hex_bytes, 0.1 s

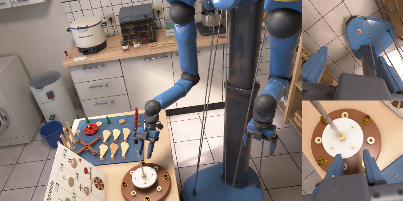R -153 874 817, -29 82 -50, -88 -2 47, 40. L 339 818 746, 0 100 0, -76 0 65, 94. Base. Camera 1008, -8 57 82, 99 14 0

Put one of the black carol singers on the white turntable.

7748957B58737D473F939800800800800800800000800800800
